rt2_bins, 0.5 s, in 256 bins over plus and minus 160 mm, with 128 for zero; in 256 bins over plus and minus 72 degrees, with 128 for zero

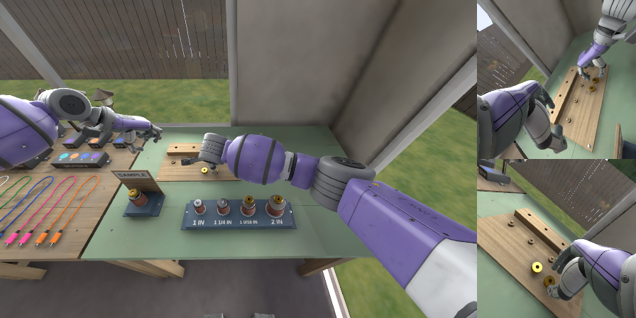R 544 95 45, 0 0 -100, 98 17 0, 32, tips 15 24 124, 24 70 125, 7 71 126, -10 41 66. L 546 304 151, 0 0 -100, -77 64 0, 23, tips 16 -21 107, 16 -73 108, 6 -44 74, -10 -40 66. Base. Head 0 48. Camera 151 0 528, 67 0 -74, 0 -100 0

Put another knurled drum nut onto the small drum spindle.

0 127 128 113 128 128 128 195 128 132 128 128 123 129 128 123 128 128 128 128 128 128 128 128 128 128 195 128 128 128 128 128 128 128 128 128 128 128 128 128 128 128 128 128
